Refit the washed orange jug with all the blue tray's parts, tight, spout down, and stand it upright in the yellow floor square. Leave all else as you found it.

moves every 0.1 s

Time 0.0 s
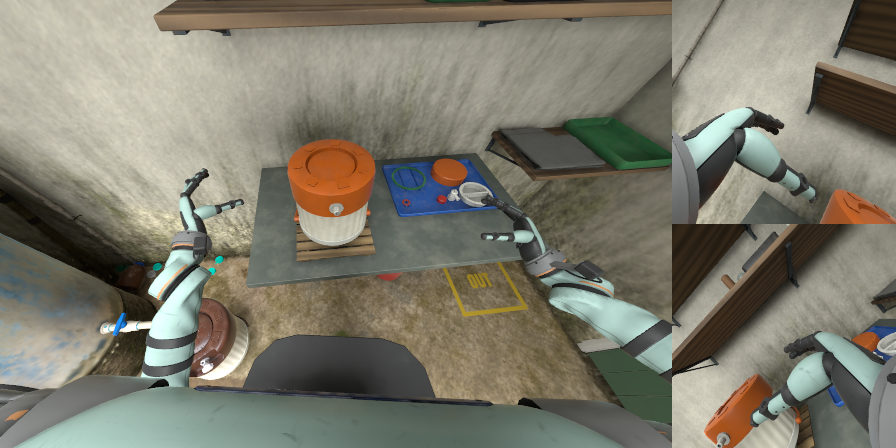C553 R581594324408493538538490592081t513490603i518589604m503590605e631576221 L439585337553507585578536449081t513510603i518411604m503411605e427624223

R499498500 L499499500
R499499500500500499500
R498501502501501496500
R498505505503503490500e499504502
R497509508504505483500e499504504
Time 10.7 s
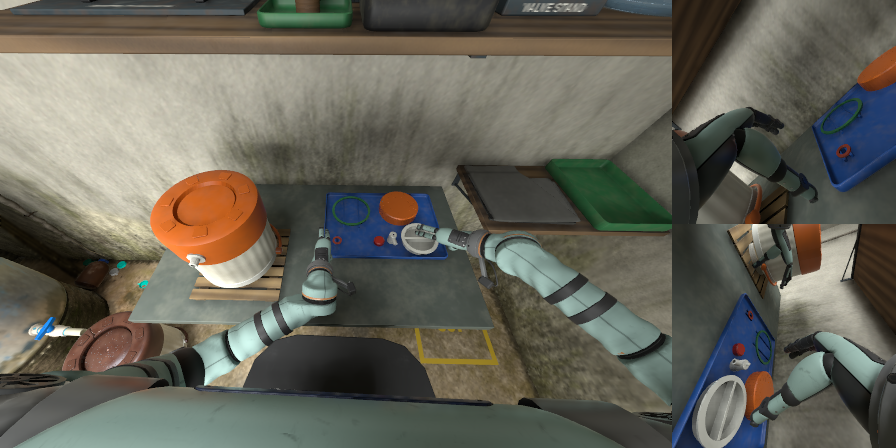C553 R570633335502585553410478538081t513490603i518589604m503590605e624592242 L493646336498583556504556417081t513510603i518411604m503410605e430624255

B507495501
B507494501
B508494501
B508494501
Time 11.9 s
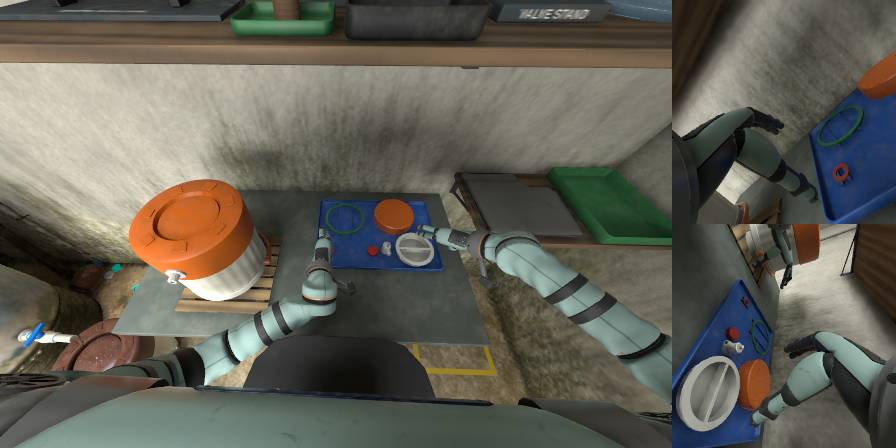C554 R570634335502585553410478539081t513490603i518589604m503590605e624592241 L493646336498583556504556417081t513510603i518411604m503410605e429624255

B508494501
B508494501
B507495501
B506495501
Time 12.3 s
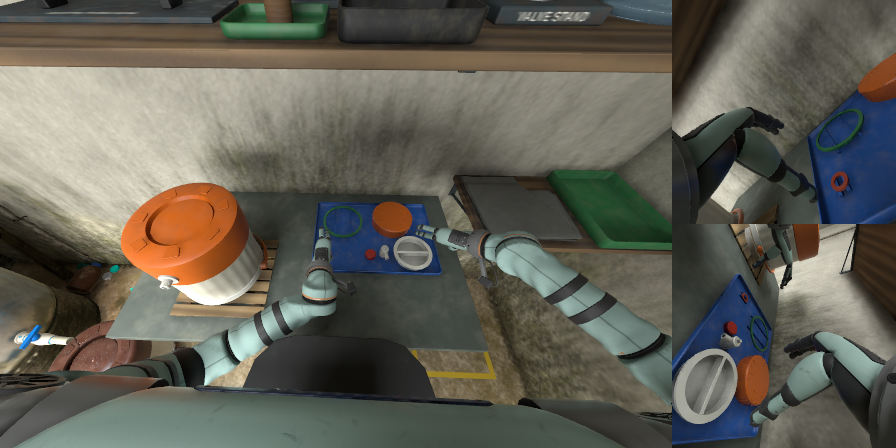C554 R570634335502585553410478539081t513490603i518589604m503590605e623592241 L493646336497583556503556417081t513510603i518411604m503410605e429624255

B506495501
B506496501
B505497501
B504497501
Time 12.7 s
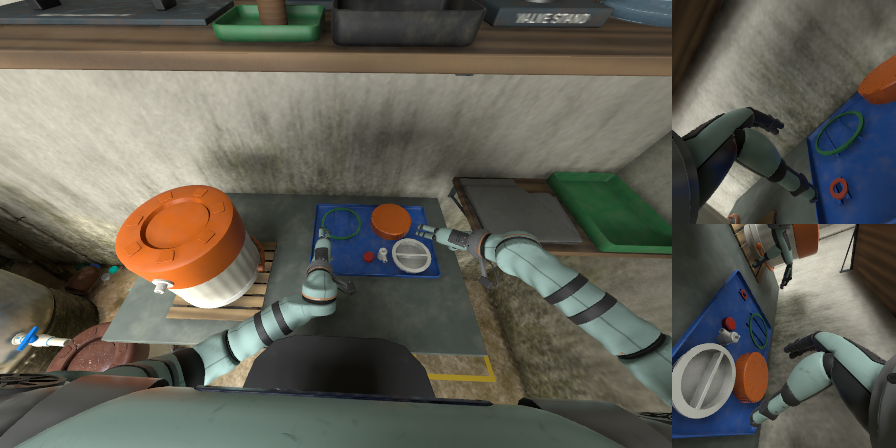C554 R570634335502585553410478538081t513490603i518589604m503590605e623592241 L493646336498583556504556417081t513510603i518411604m503410605e429624255

B504497501
B503498500
B502499500
B501499500
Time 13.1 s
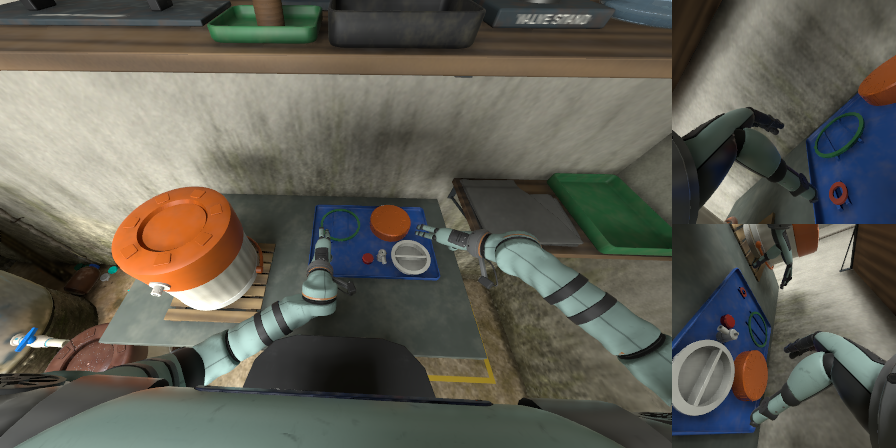C554 R570634335502585553410478538081t513490603i518589604m503590605e623592241 L493646336498583556503556417081t513510603i518411604m503410605e429624255

hold
hold
hold
hold
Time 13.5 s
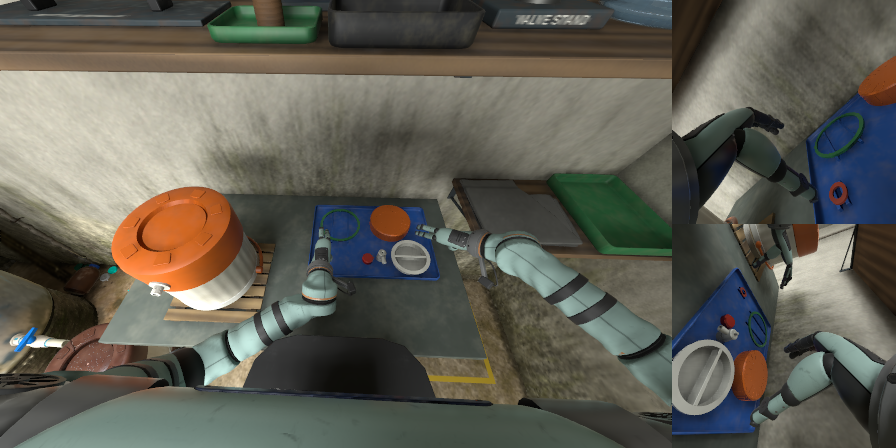C553 R570633335502585553410478538081t513490603i518589604m503590605e624592241 L493646336498583556504556417081t513510603i518411604m503410605e429624255

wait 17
Ri501500500m501500500
Ri502500500
Rm502500500
hold
hold
hold
hold
hold
hold
Li501500500m501500500
Li502500500
Lm502500500
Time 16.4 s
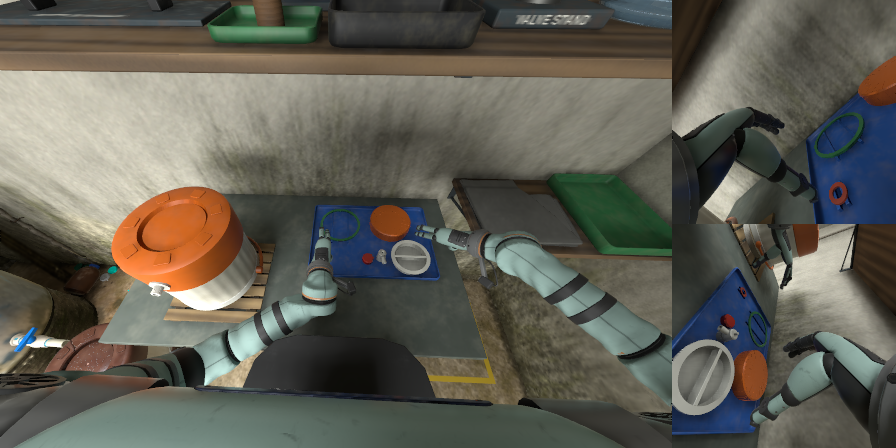C554 R570634335502585553410478538081t513490603i520589604m506590605e624592241 L493646336498583556504556417081t513510603i519411604m505410605e429624255

hold
hold
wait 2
R478500506494497500500t500503501i500494501m500497500 L482492494t500497501i500506501m500503500
R457502514488494499500t500508501i500488501m500491500 L466486488t500492501i500512501m500509500
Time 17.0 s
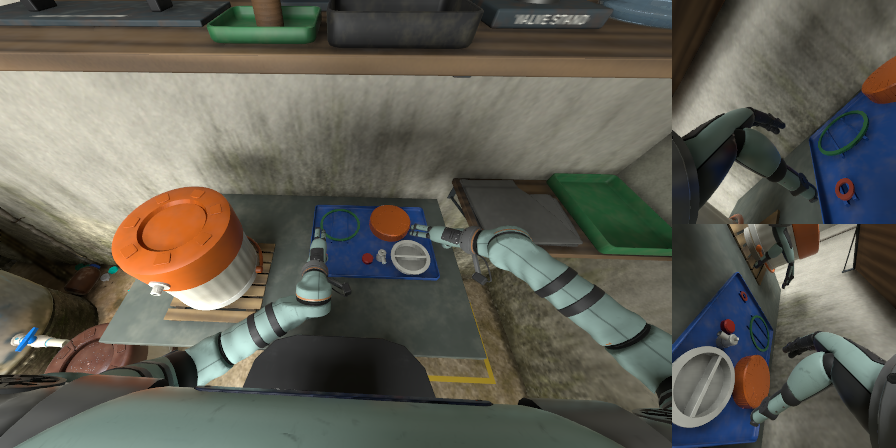C553 R563634338500588547409481537081t513491604i520585605m506588605e622593245 L487644335498583556503556417081t513509604i520415605m505412605e426623254

R449502517486493498500t500511501i500486501m500488500 L460485487t500489501i500514501m500512500e464494484
R449503516486492499500t500512500i500488500m500488500 L459485487t500488500i500512500m500512500e463491486
R451503515486492500500t500511500i500490500m500488500 L460484487t500489500i500504500m500512500
R453503513486493499500t500510500i500496500m500493500 L464485488t500496500i500504500m500505500
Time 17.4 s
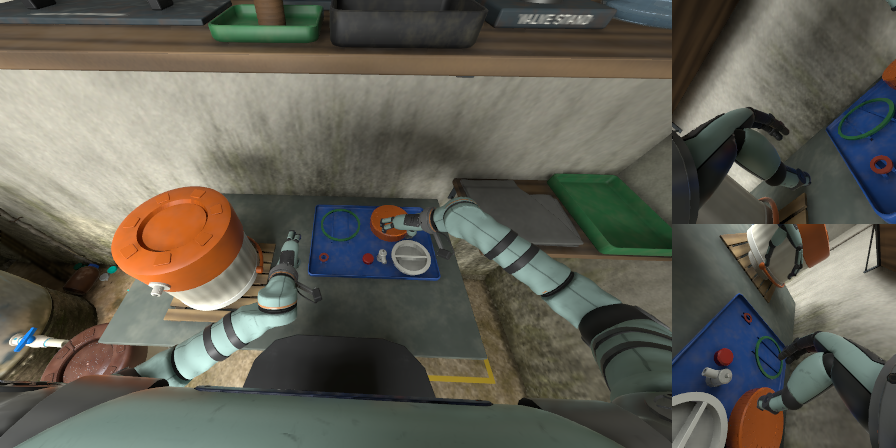C554 R542637344498596527405489529054t513505605i520570606m505573605e612595267 L471637329498583555503556417055t513495605i520427606m505427605e411620246

R453503510487494499500t500506500i500497500m500495500 L478491492t500495500i500503500m500505500
R453504508488495500500t500504500 L493496496t500490500i500505500m500503500
R451505506491501500500t501515498i500492499m500493499 Lt500498500i500501500m500502500
R449506504495507500500t500503500i500498500m500498500e461510519 Lt500493500i500504500m500505500
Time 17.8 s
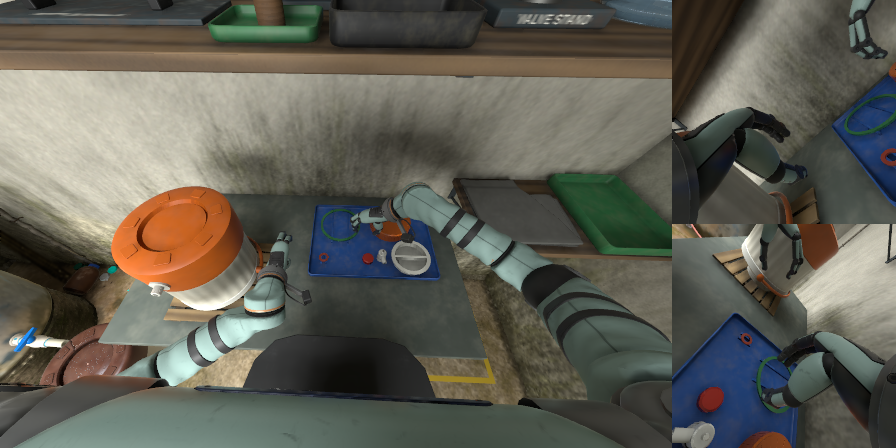C554 R521640347498599511404495529038t513516604i520565605m505567605e596595284 L467636327498583556504556417046t513489605i520431606m505430605e406617243

R448507500498509500500t500498500i500501500e460512512 L500499499t500502500i500499500m500500499
R449509497498509499500e461510509 Lm500499500
R453510497498509500500
R458513497498509500500
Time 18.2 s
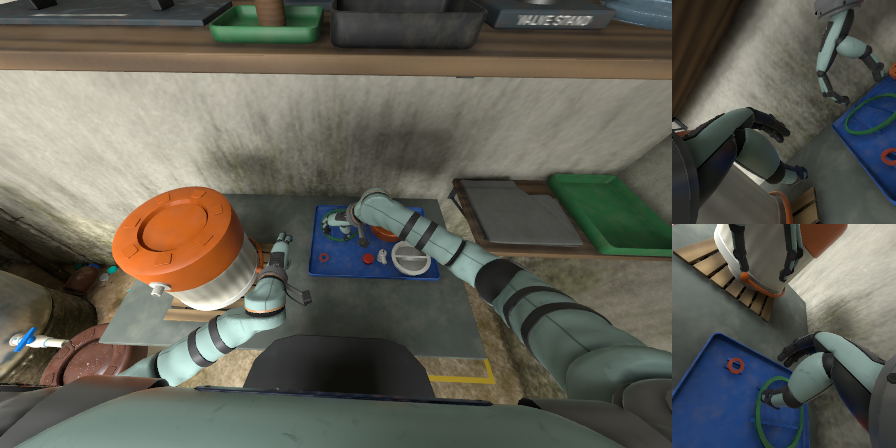C554 R502644347500600507408497539044t513511604i520568605m505568605e579600289 L467636327498583556504556417047t513490605i520431606m505430605e406618243

R470519497498506500500
R482524498497503501500 Lt500501500
R492530499497502501500
R499531500498501500500
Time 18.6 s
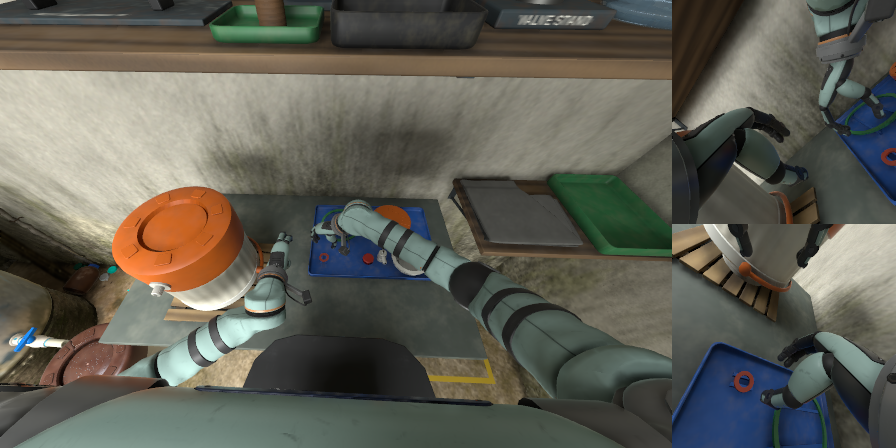C554 R492658346501600501411500545045t513511604i520568605m505568605e567602289 L467636327498583556504556417048t513491605i520430606m505430605e407618243

R502519499499500500500
hold
R501499499
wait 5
L501497498
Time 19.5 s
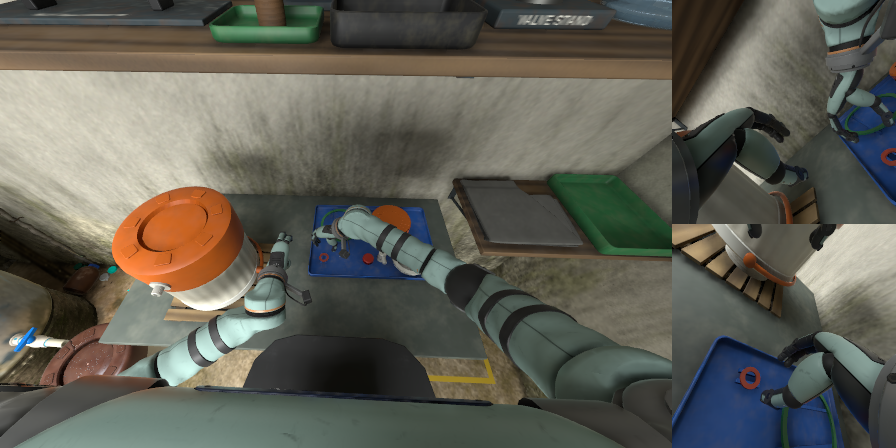C554 R492661346501600500411500545045t513511604i520568605m505568605e565603288 L467636327498583556504556417048t513491605i520430606m505430605e406618243

hold
hold
L500499499
hold
R500503497
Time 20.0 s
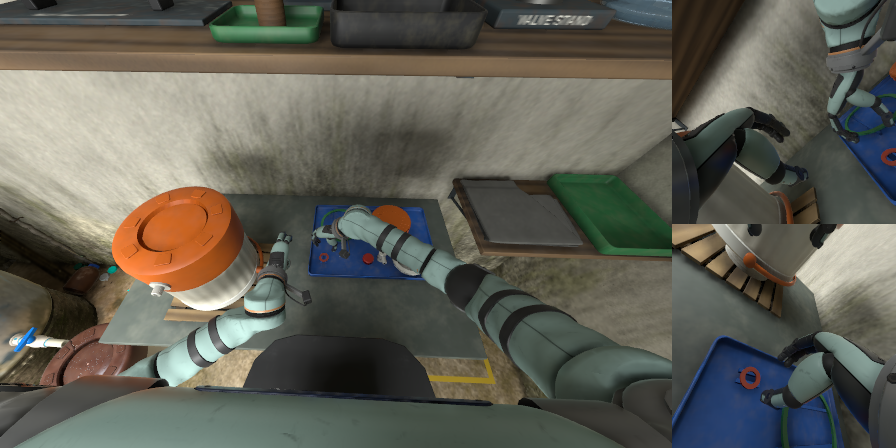C554 R492661346500600500411500545045t513511604i520568605m505568605e565603288 L467636327498583556504556417048t513491605i520430606m505430605e406618243

R499512494
R497518493500500501500
R496518493
R498516494
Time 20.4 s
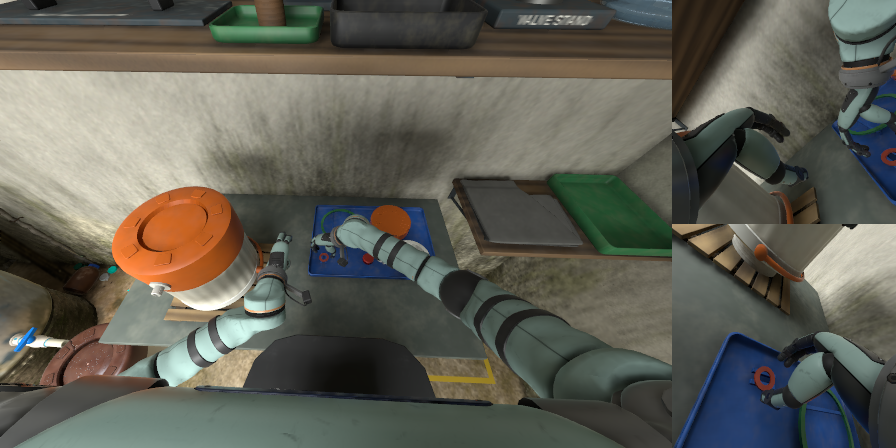C554 R491669344500600500411500545045t513511604i520568605m505568605e563606286 L467636327498583556504556417048t513491605i520430606m505430605e406618243

R499513496
R500510498
R501509499
R500506499
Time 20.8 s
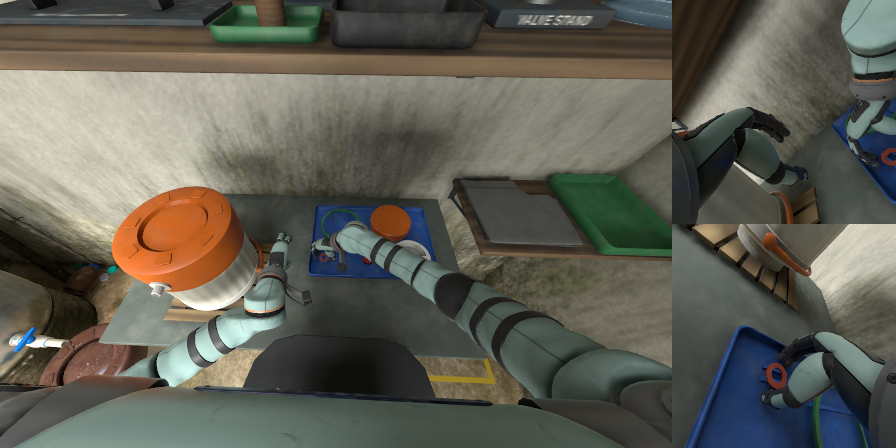C554 R491674343500600500411500545045t513511604i520568605m505568605e560606285 L467636327498583556504556417048t513491605i520430606m505430605e406618243

R500502499
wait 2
Rt500503500i500497500m500497500
Rt500505500i500495500m500495500
Rt500505500m500495500
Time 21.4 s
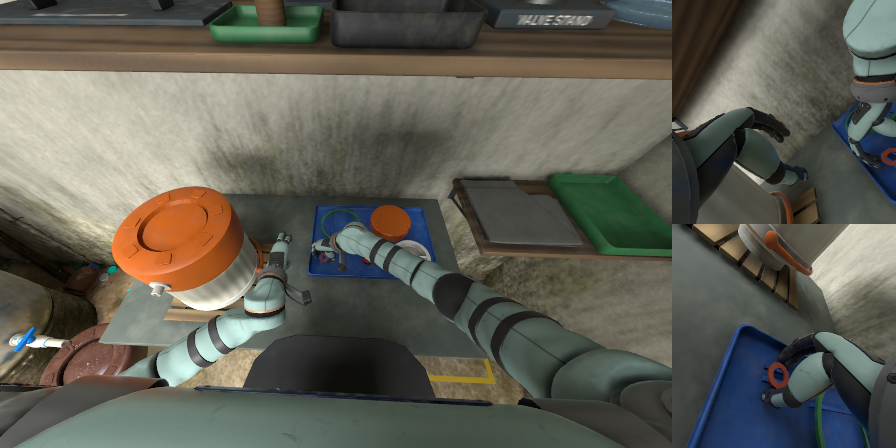C554 R490675343500600500411500545041t513513604i520566605m505566605e560607285 L467636327498583556504556417048t513491605i520430606m505430605e406618243

Rt500505500i500495500m500495500
Rt500504500i500495500m500495500
Rt500504500i500495500m500495500
Rt500504500i500495500m500499500
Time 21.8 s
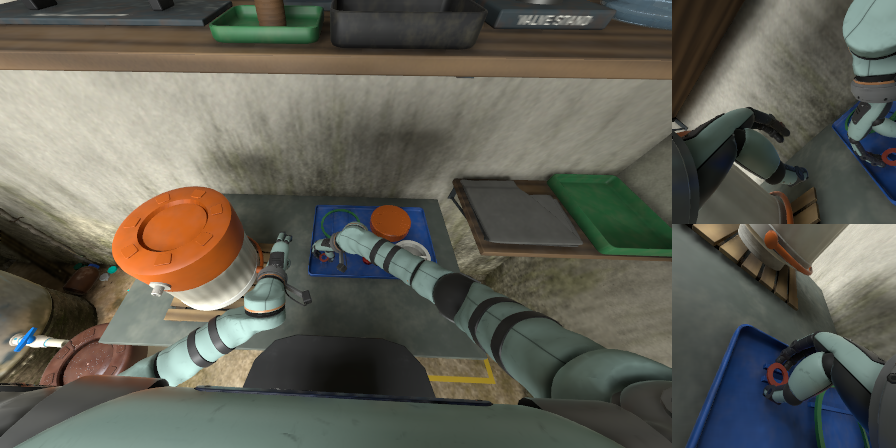C554 R490675343500600500411500545031t513517605i520560605m505561606e560607285 L467636327498583556504556417048t513491605i520430606m505430605e406618243

Rt500499500i500495500
Rt500502499i500499499m500498499
hold
Ri500501500
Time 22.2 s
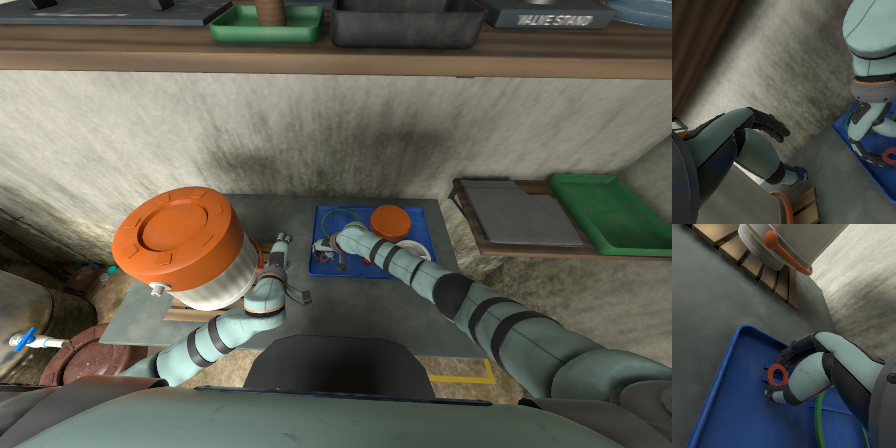C554 R490675343500600500411500545030t513517604i520559605m506561605e560607285 L467636327498583556504556417048t513491605i520430606m505430605e406618243

hold
hold
R501493499
R501486499
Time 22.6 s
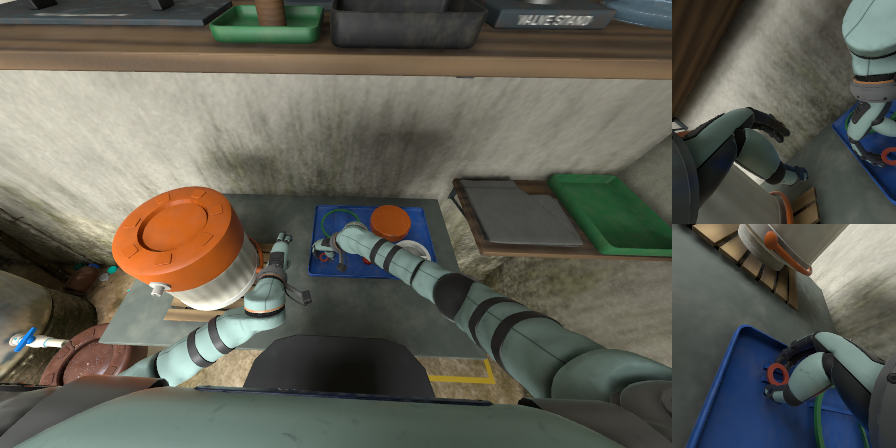C554 R491674343500600500411500545030t513518604i520560606m506561605e560606285 L467636327498583556504556417048t513491605i520430606m505430605e406618243

R501474500t500502500i500498499
R502464500
R510463499501501500500
R520467499503503500500
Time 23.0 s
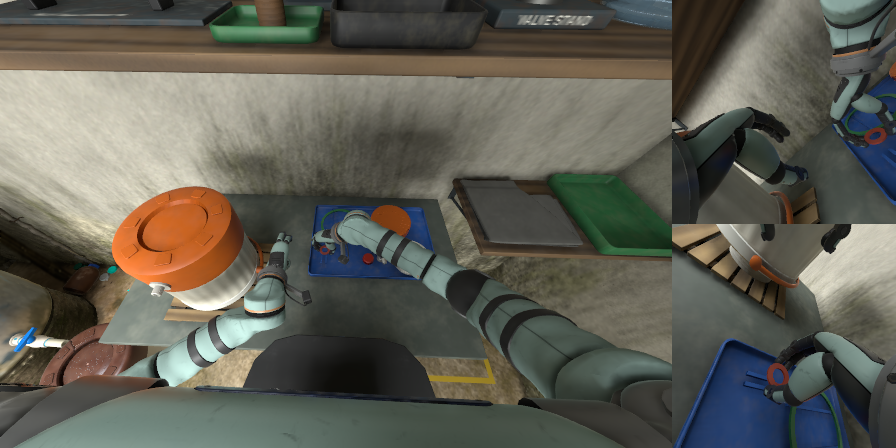C554 R492661343500600501411499546029t513517604i520559605m506560605e568605286 L467636327498583556504556417048t513491605i520430606m505430605e406618243

R530473500507505500500
R539477500509506500500 L504500500500501500500
R544480500510507500500 L517505504496504501500
R547482500511507500500 L531511508491506502500e519506523
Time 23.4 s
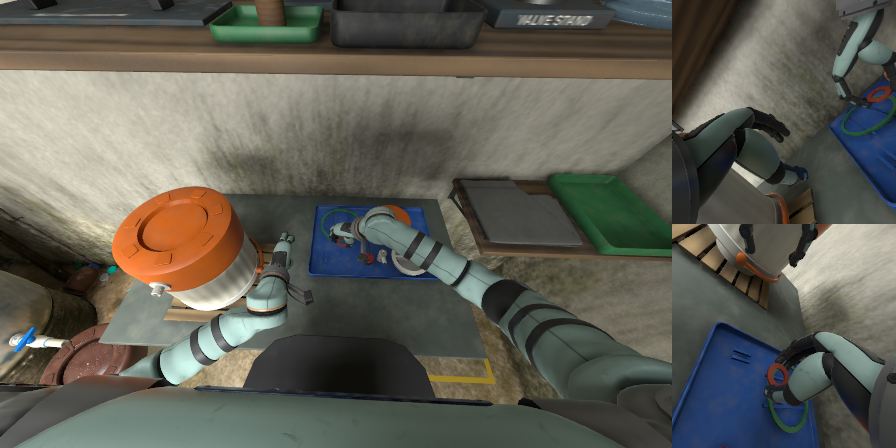C554 R508650344501599514416493553029t513517604i520559605m506560605e584606280 L471637328499584554501554416048t513491605i520430606m505430605e408618245

R548483500511507501500 L537514509489507502500e523506528
R548482501511507502500 L538514510489508502500
R548482501511507501500 L537514510489508502500
R547482500511508501500 L537514509489508501500
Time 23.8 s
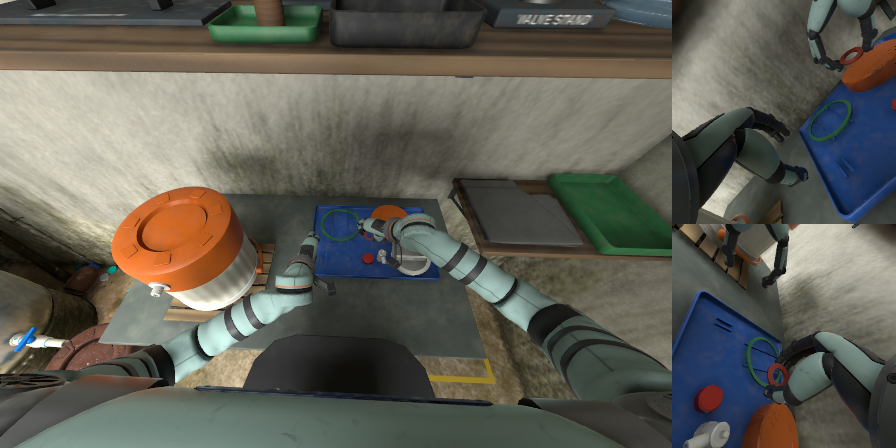C554 R529642345501595530422482560029t513517604i520559605m506560605e600605268 L487645333501592539490539408048t513491605i520430606m505430605e419621257

R547482500511508502500 L536514509489508501500e526498527
R546482500511507502500 L536514509489508502500e526496529
R547483500511506502500 L536514510489508502500e528494528
R547483501511507503500 L536515510489508501500e529492527
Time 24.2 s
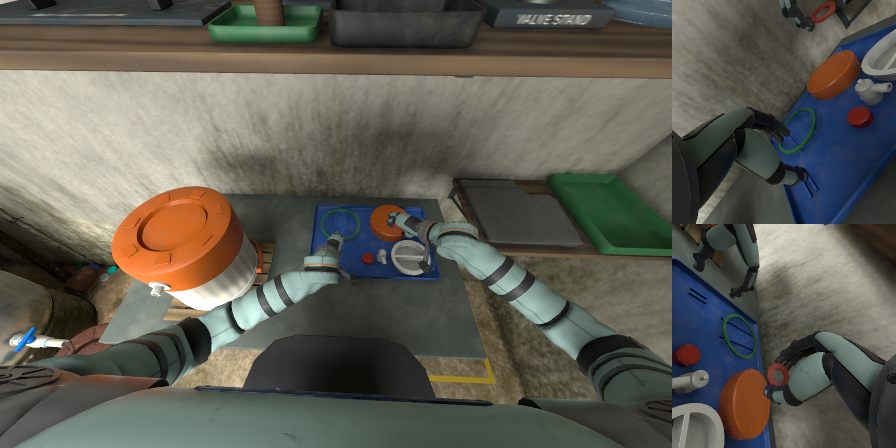C554 R549634346502589545429469564029t513517604i520559605m506560605e612602256 L503652337501597523478523405048t513491605i520430606m505430605e432619269

R547482501512507503500 L537514510489508501500
R547482501512506503500 L536514510489508501500
R547482500512506504500 L536515510489508501500
R547482500511507504500 L533513509490507501500
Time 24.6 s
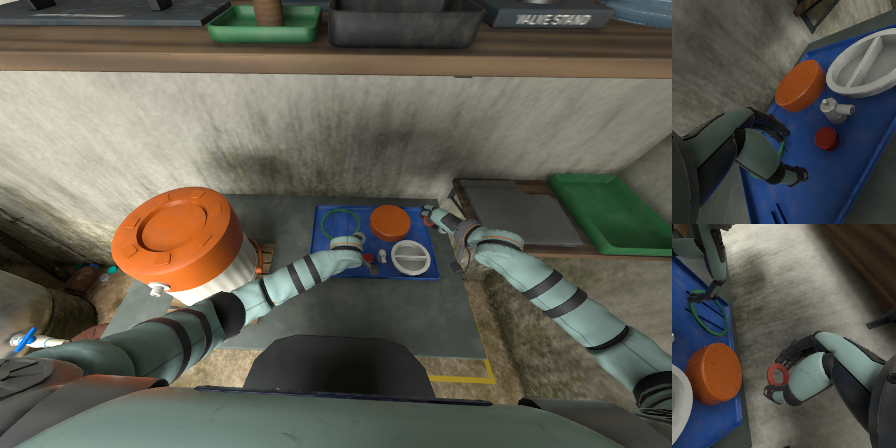C554 R570626347502580560438454564029t513517604i520559605m506560605e620596243 L520660341500600506466506406048t513491605i520430606m505430605e446614280

R547482501511507504500 L520507505494504500500
R544483501511506503500
R526489500508503502500t501503500m500499500 L498498500
R508496499
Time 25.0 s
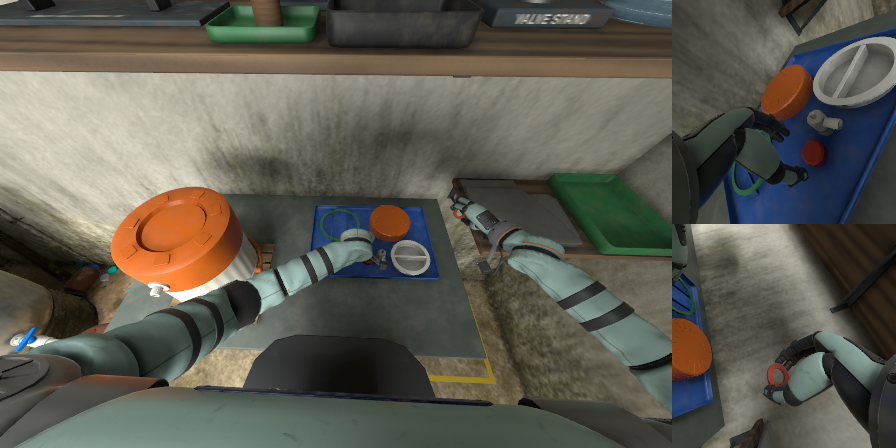C554 R587620348503571570445442561029t513517604i520559605m506560605e623592236 L525662342500600500462500407048t513491605i520430606m505430605e451611283

L498499500500500500500
R500499500500501499500 L499499500
hold
hold
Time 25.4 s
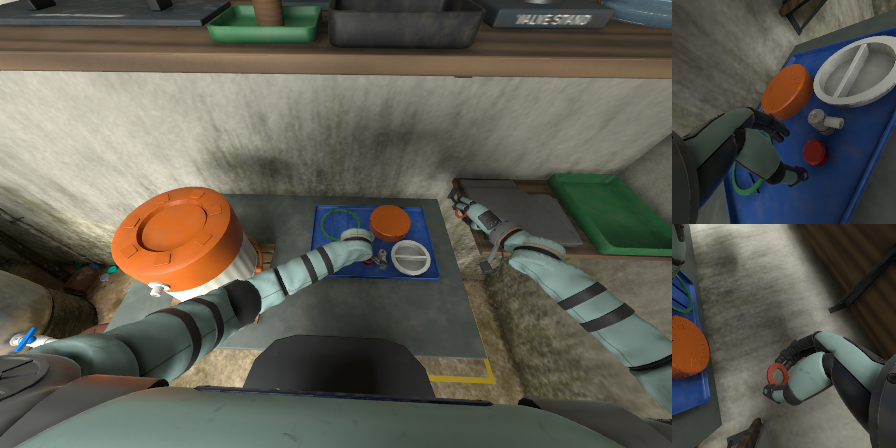C554 R587620348504571570445442561029t514518604i520559605m506560605e623593235 L525662342500600500462500407048t513491605i520430606m505430605e452611283

hold
hold
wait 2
R498498499 L498498499
R497498499 L498498499
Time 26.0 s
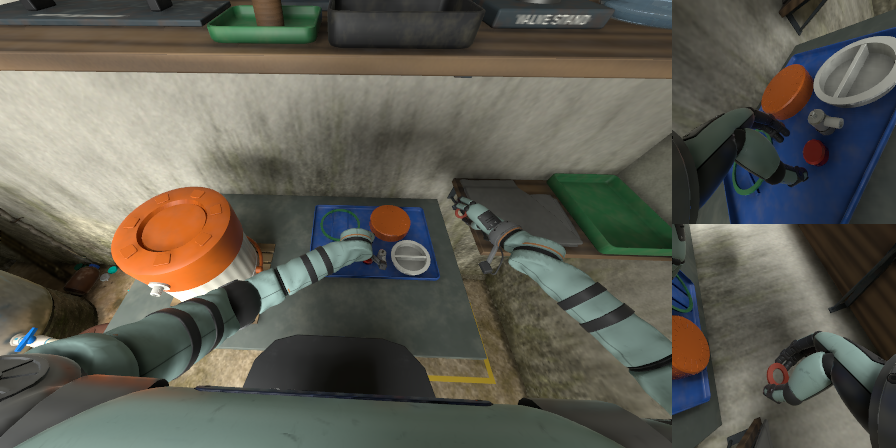C554 R587620348504571570445442561029t514518604i520559605m506560605e623593235 L525662342500600500462500407048t513491605i520430606m505430605e452611283

hold
hold
hold
L504508498
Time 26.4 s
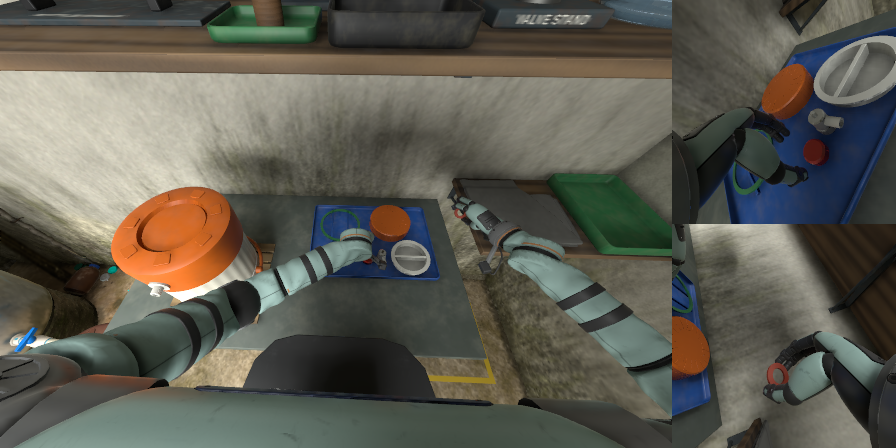C554 R587620348504571570445442561029t514518604i520559605m506560605e623593235 L525663342500600500462500407048t513491605i520430606m505430605e451611283

L508517497
L507518498e510496503
L504516498e506494507
L501514499e504494507
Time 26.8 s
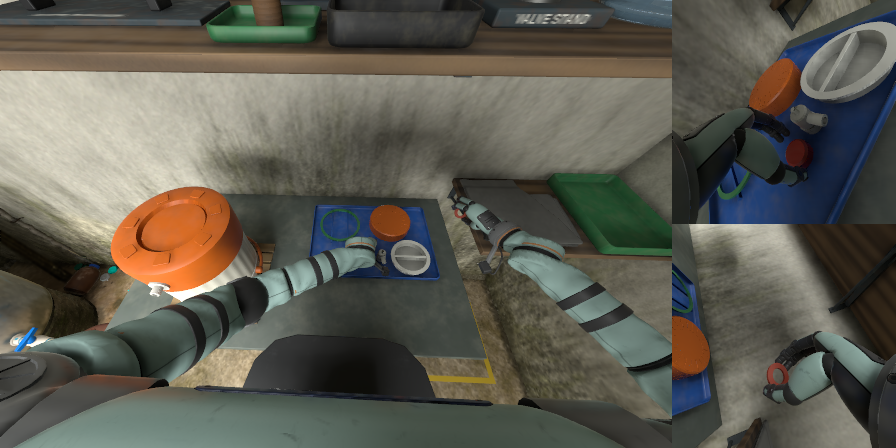C554 R587620348504571570445442561029t514518604i520559605m506560605e623593235 L528671342500600500462500407049t513491605i520430606m505430605e455609284

L499512499e504495504
L499507499e503498501
hold
hold
Lt500498500i500502500m500503500
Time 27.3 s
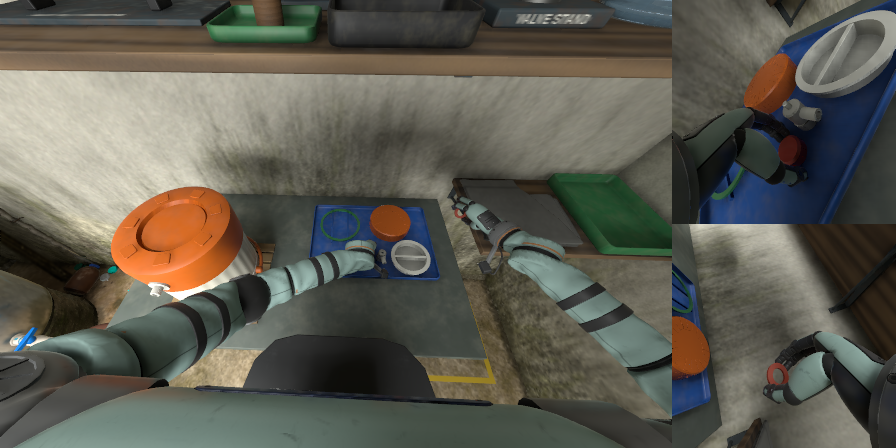C554 R587620348504571570445442561029t514518604i520559605m506560605e623593235 L528674342500600500462500407049t513491605i520430606m505430605e456608285

Lt500492500i500508500m500508500
Lt500488500i500511500m500512500
Lt500496500i500502500m500502500
Lt501484497i500507499m500507498
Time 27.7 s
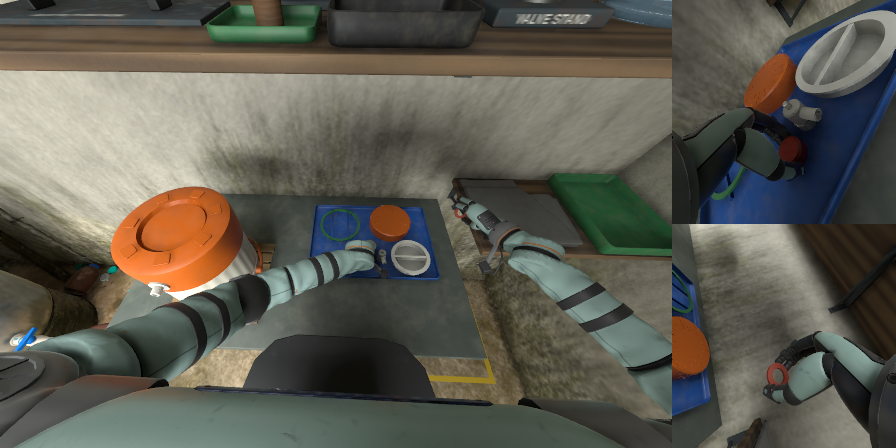C554 R587620348504571570445442561029t514518604i520559605m506560605e623593235 L528674342500600500462500407034t513484605i520438606m505438606e456608285

Lt503471490i499514496m499513495
Lt504464485i498520494m499518493
Lt503469488i498518495m499516494
Lt502475492i498516496m500514496
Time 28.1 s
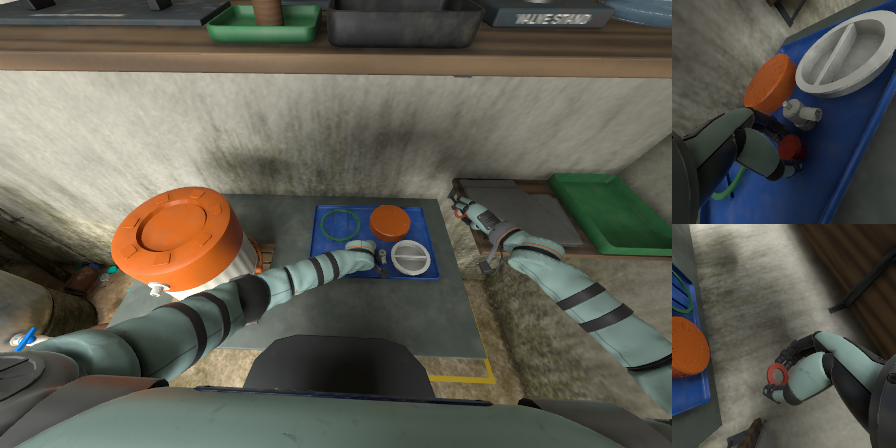C554 R587620348504571570445442561029t514518604i520559605m506560605e623593235 L528674342500600500462500407029t513480604i520438605m505439605e456608285

Lt502476492
Lt502477492i498515496m500513496
L499496499m500512496
L499482499t502475491m500513495
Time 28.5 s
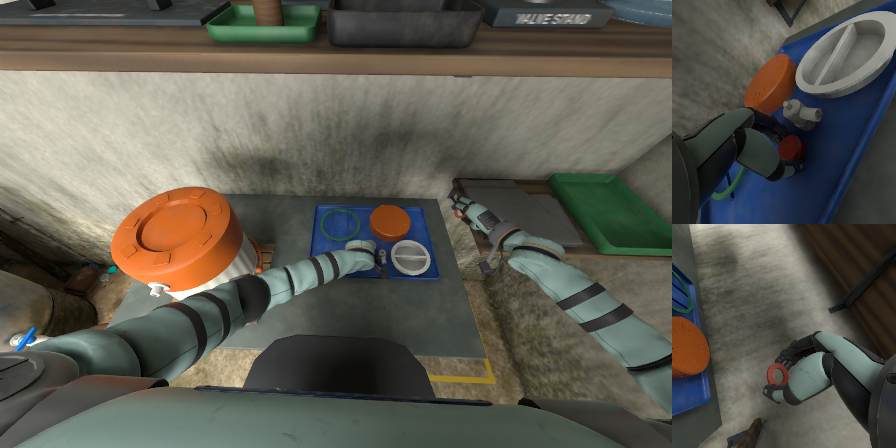C554 R587620348504571570445442561029t514518604i520559605m506560605e623593235 L528674342500600500462500407030t513481604i520438605m505440605e456608285

L499468499t502474491
L500463500t502472490i498516496m500514495
L502465500499499500500t503469488i498518495m500515494
L507476501499494500500t503465485i498519494m500517493e510495503
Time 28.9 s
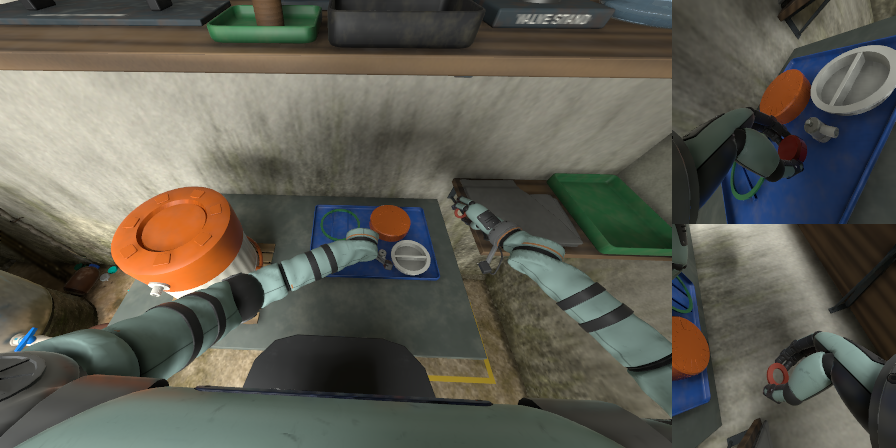C554 R587620348504571571445442561029t514518604i520559605m506560605e623593235 L528659342500600500463500407030t513481604i520439605m505440605e453609286

L514487502500488500500t504464484i498520494m499518493e521491505
L518495503500484500500t503467487i498519495m499516494e529485507
L519499503500483500500t503473490i498515496m499513495e531482507
L511499502500489500500t503469488i498518495m500515494e521487505
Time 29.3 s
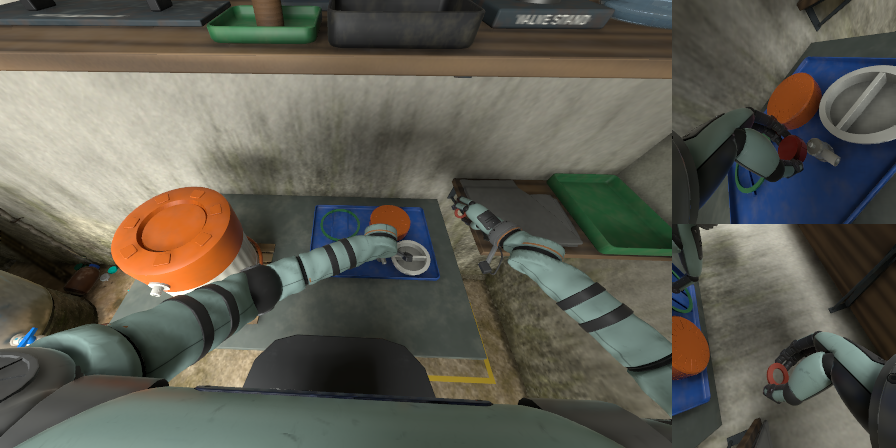C554 R587620348504571570445442561029t514518604i520559605m506560605e623593235 L536657343500600499484499401029t513481604i520439605m505440605e464603288

Lt504466485i498519494m500517493
Lt504467487i498519495m500516494
L498498499t502474491i498515496m500513496
hold
